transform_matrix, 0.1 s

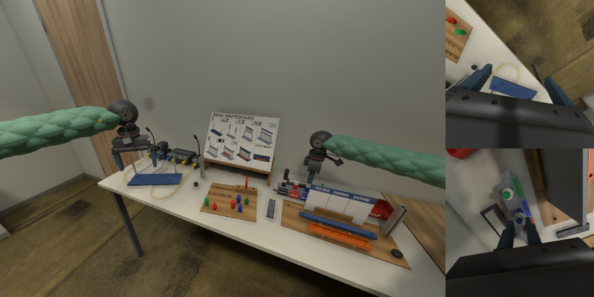R 630 -582 120, -1 -2 -100, -70 71 -1, 24. L 716 186 262, 0 0 -100, 0 100 0, 110. Base. Camera 151 -24 579, 88 -21 -44, -23 -97 0
right matrix: -0.713 -0.701 -0.007 0.630 -0.701 0.713 -0.018 -0.582 0.018 -0.008 -1.000 0.120; gripper: 0.024
left matrix: -1.000 -0.001 -0.002 0.716 -0.001 1.000 0.002 0.186 0.002 0.002 -1.000 0.262; gripper: 0.110
base: 0.000 0.000 0.000

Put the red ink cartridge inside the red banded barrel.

right matrix: -0.713 -0.701 -0.006 0.633 -0.701 0.713 -0.019 -0.555 0.018 -0.009 -1.000 0.136
left matrix: -1.000 -0.001 -0.001 0.716 -0.001 1.000 0.001 0.186 0.001 0.001 -1.000 0.262
